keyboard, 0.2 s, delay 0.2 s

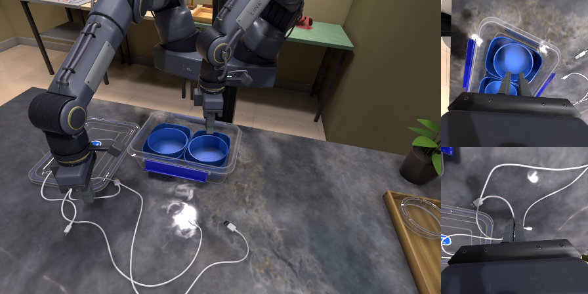R -272 498 352, 0 100 -7, 19 -7 -98, 3. L 4 421 551, 0 100 0, 11 0 -99, 16. Base. Camera 560, 6 67 74, 100 -8 0

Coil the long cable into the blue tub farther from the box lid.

R> a12 r34 w6 x3 L> d15 s52 e9
